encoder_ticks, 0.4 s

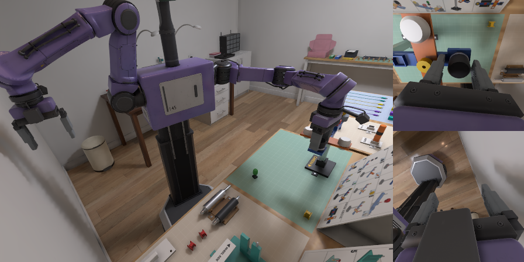R joints 170 -20 -71 128 40 -81 -55, 204 -487 397, 0 0 -100, 0 -100 0, 94. L joints 79 53 109 85 -54 -125 -102, 565 325 244, 0 1 -100, 8 -100 -1, 56. Torso joints 789. Base. Camera 850 -295 682, -77 36 -53, 48 87 -10
3982,1822,1239,3504,2506,1123,1426,94,2950,2655,3292,3012,1434,627,887,56,789,0,0,2048

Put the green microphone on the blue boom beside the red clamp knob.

3982,1822,1238,3504,2506,1123,1426,94,2963,2653,3289,3009,1449,614,895,56,790,0,0,2048
